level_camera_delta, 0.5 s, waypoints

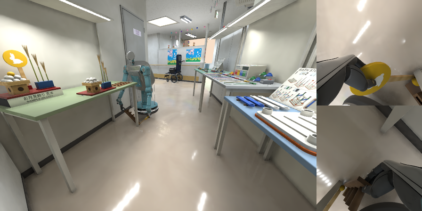R -584 812 1832, 82 45 -35, -39 89 22, 7, tips 14 32 124, 22 53 125, 5 56 125. L -181 843 1654, -50 58 65, -71 -70 7, 3, tips 15 -35 124, 21 -53 126, 4 -54 125. Base. Camera 1036, -1 37 93, 100 1 0

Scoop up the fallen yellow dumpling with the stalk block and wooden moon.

R503499499499500499493t506534485i497480491m500490496 L498496499500500500497t502477491i498518492m501506497 B500500500
